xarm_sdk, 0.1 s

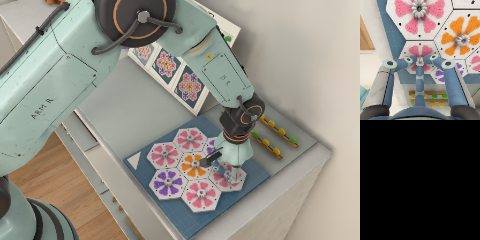R 473 -109 45, -1 0 -100, 51 86 -1, 16, tips 0 -16 146, 14 8 146, -13 7 146. Base. Camera 74 -425 776, 41 54 -73, 79 -61 -1
arm.set_servo_cartesian([473.1, -109.0, 44.5, -179.6, -0.7, 149.6])
arm.set_gripper_position(95)
arm.move_thumb(0.0, -16.2, 145.7)
arm.move_index(14.2, 8.0, 146.1)
arm.move_middle(-13.4, 7.2, 145.9)
base.move(0.0, 0.0, 0.0)

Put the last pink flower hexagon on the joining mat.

arm.set_servo_cartesian([473.1, -109.0, 44.7, -179.6, -0.7, 149.6])
arm.set_gripper_position(13)
arm.move_thumb(0.0, -17.2, 145.7)
arm.move_index(13.2, 8.0, 146.1)
arm.move_middle(-12.4, 7.2, 145.9)
base.move(-0.1, 0.1, 0.0)
